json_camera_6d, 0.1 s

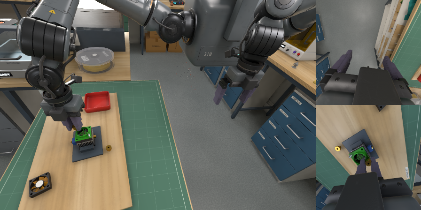R -282 70 502, -7 71 70, -100 -3 -7, 19. L 261 -21 534, -7 71 70, -99 5 -15, 94. Base. Camera 520, 7 -71 -70
{"right": {"position": [-0.282, 0.070, 0.502], "rotation": [0.032, 0.702, -0.711, -0.997, -0.029, -0.074], "gripper": 0.019}, "left": {"position": [0.261, -0.021, 0.534], "rotation": [0.146, 0.701, -0.698, -0.987, 0.052, -0.155], "gripper": 0.094}, "base": [0.000, 0.000, 0.000]}

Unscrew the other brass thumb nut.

{"right": {"position": [-0.282, 0.070, 0.503], "rotation": [0.482, 0.639, -0.600, -0.873, 0.293, -0.389], "gripper": 0.000}, "left": {"position": [0.261, -0.021, 0.534], "rotation": [0.146, 0.701, -0.698, -0.987, 0.052, -0.155], "gripper": 0.094}, "base": [0.000, 0.000, 0.000]}
